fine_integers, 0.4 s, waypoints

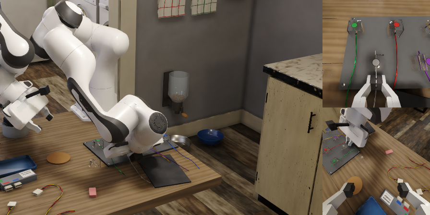R 345 -66 1072, 61 47 -64, 62 -79 1, 80. L 430 207 915, -71 10 -70, 14 99 0, 1. Camera 1770 -832 1823, -68 61 -40, 65 76 4
34472,-6555,107205,-24809,-8579,-11606,8000,42965,20731,91509,-1632,-23378,-655,87

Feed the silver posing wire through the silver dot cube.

34458,-6575,107199,-24764,-8603,-11605,8000,42989,20703,91522,-1602,-23485,-681,1287
